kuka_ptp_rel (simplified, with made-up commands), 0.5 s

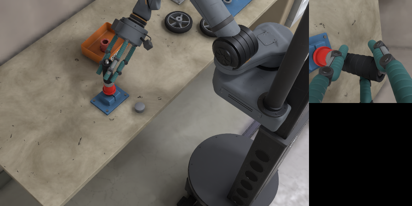R joints -70 74 49 111 49 69 -115, 448 358 946, -6 80 -59, -53 48 70, 47. Torso joints 786. Base. Camera -220 959 2064, 35 -46 -82, -76 -65 4

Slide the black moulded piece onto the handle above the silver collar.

PTP_REL {A1 0.03, A2 0.00, A3 0.63, A4 -0.02, A5 -0.14, A6 -0.07, A7 -0.59}
GRIP(64.6)
